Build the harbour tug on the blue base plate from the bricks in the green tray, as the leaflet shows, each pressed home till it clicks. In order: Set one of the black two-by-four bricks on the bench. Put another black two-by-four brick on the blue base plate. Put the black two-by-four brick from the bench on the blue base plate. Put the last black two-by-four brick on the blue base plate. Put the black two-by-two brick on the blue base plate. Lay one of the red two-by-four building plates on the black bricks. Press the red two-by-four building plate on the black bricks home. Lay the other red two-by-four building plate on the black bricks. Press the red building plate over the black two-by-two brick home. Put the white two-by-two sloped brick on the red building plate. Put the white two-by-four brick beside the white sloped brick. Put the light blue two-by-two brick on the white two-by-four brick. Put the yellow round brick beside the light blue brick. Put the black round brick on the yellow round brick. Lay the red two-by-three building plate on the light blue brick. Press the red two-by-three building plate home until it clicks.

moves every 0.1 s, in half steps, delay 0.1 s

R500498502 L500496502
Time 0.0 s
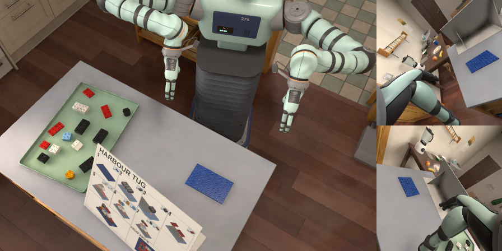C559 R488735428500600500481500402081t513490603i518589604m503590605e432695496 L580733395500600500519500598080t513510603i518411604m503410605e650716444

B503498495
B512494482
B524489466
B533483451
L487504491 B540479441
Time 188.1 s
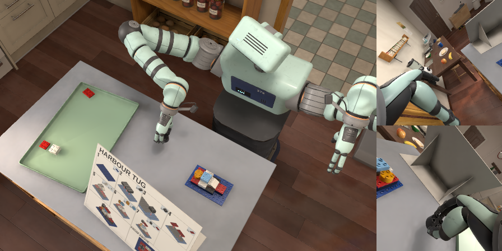C559 R482773396499600501446500416026t513519604i518557605m503557605e449719478 L605717353500600500528500596080t513510603i518411604m503410605e671717377

R572496429498482500500
R571496431498482498500
R569496434498484498500e535494417
R562498440498486500500
R553502450498486500500
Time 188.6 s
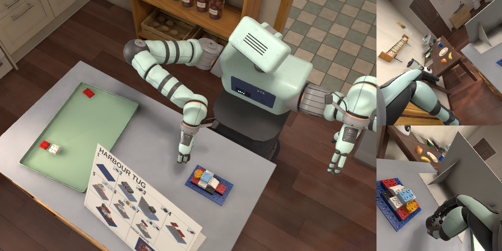C559 R502773377499600501460500408026t513519604i518557605m503557605e457716452 L606717353500600500528500596080t513510603i518411604m503410605e671718377

R542506459498488498500
R531510470498492498500
R516514482
R507516493
R502508500
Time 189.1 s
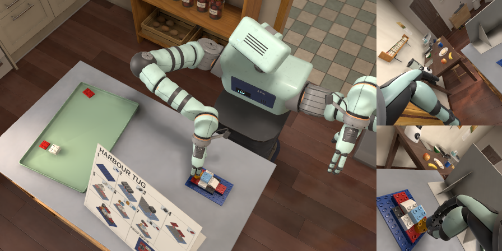C559 R511776368499600501467500406026t513519604i518557605m503557605e463718439 L606717353500600500528500596080t513510603i518411604m503410605e671718377

R500500502
hold
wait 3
Rt500513497m500496498
R496496504
hold
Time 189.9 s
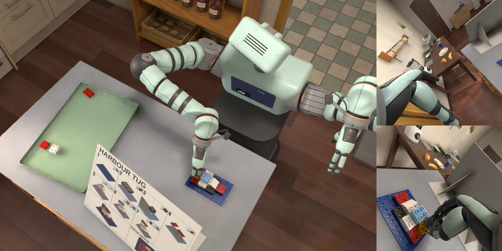C559 R511777368499600500467500406026t512519604i518557605m503557605e464719439 L606717353500600500528500596080t513510603i518411604m503410605e671718377

hold
hold
R500510504498502498500t502520495i500486496m501493498
R500520504496504498500t502525492i499483494m501492497
R500518504498504498500i499483494
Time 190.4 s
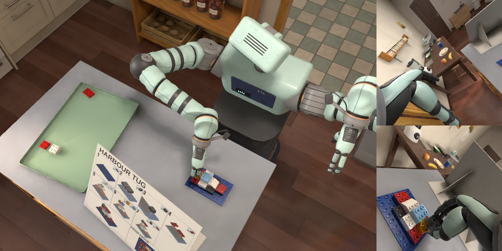C559 R511779368500600499466499406025t512519604i518556605m503557605e463719439 L606717353500600500528500596080t513510603i518411604m503410605e671718377

R500514504t503527491i499482494m500490497
R502508502
hold
R502498502
R502498502
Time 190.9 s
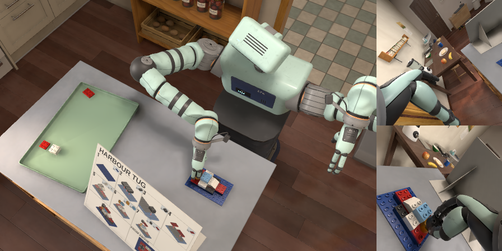C559 R511782368500600499465499406024t511519604i519555605m503557605e463721438 L606717353500600500528500596080t513510603i518411604m503410605e671718377

hold
hold
R500498502498508500500
R500498502498512502500t505527491
R500498502498508502500
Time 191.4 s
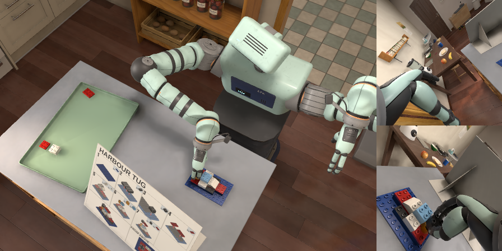C559 R512782368500600498462498408024t511519604i519555605m503557605e464721437 L606717353500600500528500596080t513510603i518411604m503410605e671718377

R500500502
R500504504
R500508504
R500510504
R498514504
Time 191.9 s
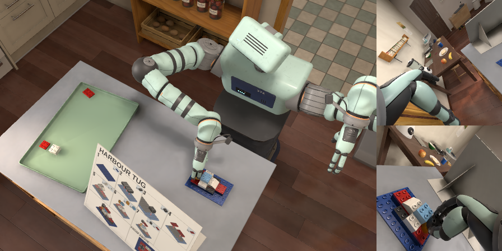C559 R512783367499600497460497409024t511519604i519555605m503557605e465720436 L606717353500600500528500596080t513510603i518411604m503410605e671718377

R498516502
R500514504
Rt506527491
Rt504526491m501491497
hold
hold
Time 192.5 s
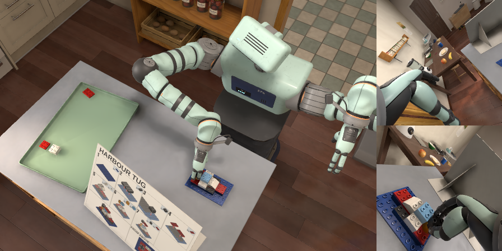C559 R512783367499600497459497409024t510520604i519556605m503557605e465721435 L606717353500600500528500596080t513510603i518411604m503410605e671718377

R498508502t502514497i499491498m500495499
R498504502t501500500i500499500m500499500
R498500504t500499500i500501500m500501500
R500498504t500499500i500502500m500502500
R500496504t500499500i500502500m500502500
R500494504t500498500i500502500m500503500
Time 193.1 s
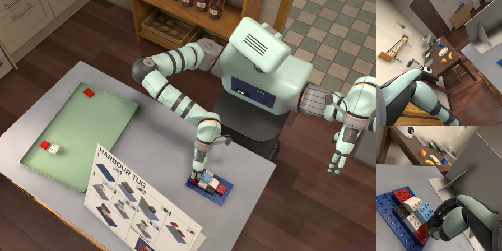C559 R512783367499600498459498409029t511517604i519558606m503559605e465721436 L605717353500600500528500596080t513510603i518411604m503410605e671718377

R500490504t501494500i500508500m500507500
R500482502t502495500i499508499m500506500
R498474502t502497500i499506500m500504500
R498468502i499502500
R500464504
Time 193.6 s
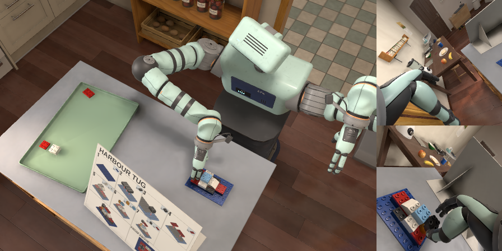C559 R512779368499600498460497409041t512513604i518566605m503566605e465719437 L606717353500600500528500596080t513510603i518411604m503410605e671718377

R500464504
R498478502
R498492502
hold
hold
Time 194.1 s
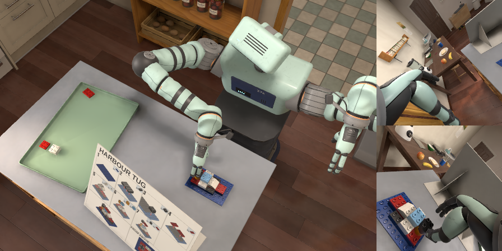C559 R512774368499600498460497409041t512513604i518566606m503566605e465716438 L606717353500600500528500596080t513510603i518411604m503410605e671718377

Ri499501500m500499500
Rt500495501i499507501m500491496
Rt500487501i497514501m501478483
Rt500482500i496517499m502473466
Rt500482498i496516497m501482466
Rm501491476
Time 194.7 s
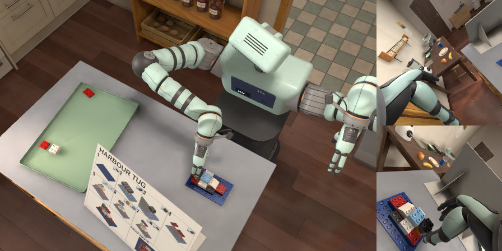C559 R512774368499600498460497409047t512502605i515579607m504545589e465716438 L606717353500600500528500596080t513510603i518411604m503410605e671718377

Rm501498488
hold
Ri500501500m500500496
Rm500500498
hold
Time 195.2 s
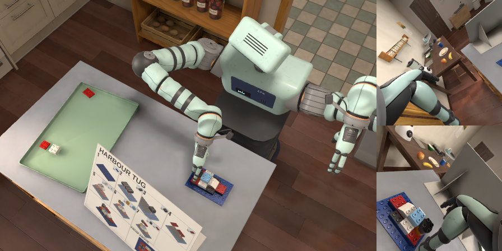C559 R512774368499600498460497409060t512490603i513589604m505536563e465716438 L606717353500600500528500596080t513510603i518411604m503410605e671718377

hold
R484496516t501508500i500495502
R465496532500502500500t501513496i500490499
R447498546502504498500t500516489i500489496
R434498558502506498500t500513488i500489490
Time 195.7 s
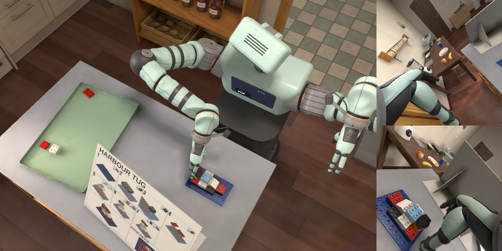C559 R508774371499600498459497409051t513497603i513584605m505536562e462716442 L606717353500600500528500596080t513510603i518411604m503410605e671718377

R425496567500506500500t500510490i500489487
R420496570500504502500t500504496i500490491
R418498570502504502500t500503498i500497495
R418498570502506500500t500502499i500502500
R420498570502506500500t500501500i500499500
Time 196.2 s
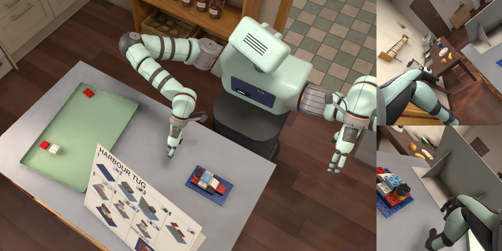C559 R488774388499600498455498411028t513511591i513567592m505536562e450719467 L606717353500600500528500596080t513510603i518411604m503410605e671718377

R420496570502506500500
R420496570502506500500
R420498570502506502500
R420498570502506502500
R420496570502506500500
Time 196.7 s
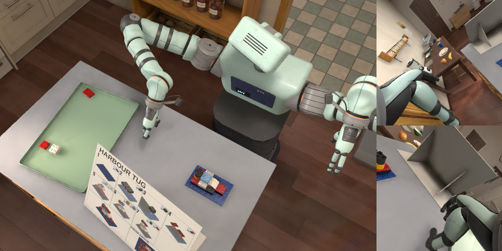C559 R465774406500600498450499413027t513512591i513567592m505536562e449725497 L605717353500600500528500596080t513510603i518411604m503410605e671718377

R420496570502506500500
R419498568500506500500
R419498568500506500500
R420498570502506502500e528514553
R422496570502506502500e525516545
